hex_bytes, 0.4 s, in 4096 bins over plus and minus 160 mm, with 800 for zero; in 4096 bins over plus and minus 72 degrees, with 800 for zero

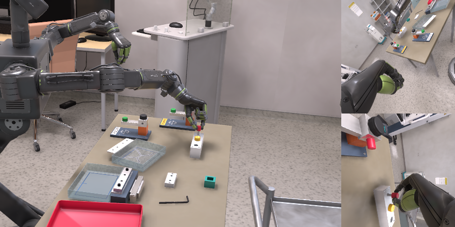R 146 680 1595, 21 82 -53, 93 -1 36, 3, tips 16 34 124, 20 59 126, 6 44 69, -10 40 61, -21 40 55. L -215 558 2049, 0 100 0, -77 0 64, 0, tips 15 -42 124, 24 -50 125, 6 -50 125, -10 -41 60, -21 -40 55. Base. Camera 759, 2 37 93, 100 -5 0

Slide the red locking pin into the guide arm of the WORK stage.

6F876C6538468DA840FFF8008008008008008008008017DA80280C7CD7FA7FD7EC8028047FE800800800FF3800800800800800800800800800800800800800800800800800800
